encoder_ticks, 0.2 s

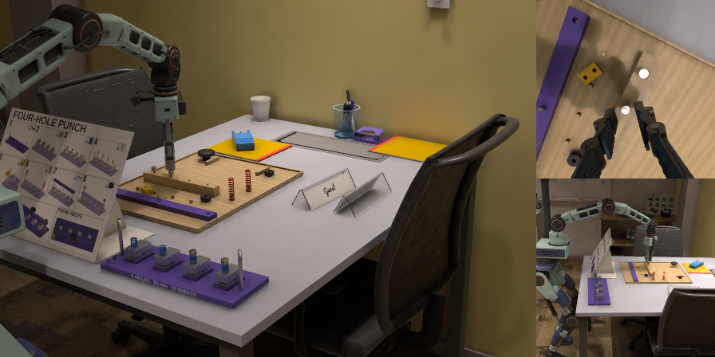R joints -3 64 12 53 -12 64 58, 689 99 84, 0 0 -100, 70 71 0, 29. Torso joints 338. Base. Camera -712 -1403 762, 72 60 -34, 63 -78 -2
2009,2779,2180,2650,1917,2774,2710,29,338,0,0,2048

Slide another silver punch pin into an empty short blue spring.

2008,2791,2177,2651,1916,2760,2710,29,338,0,0,2048
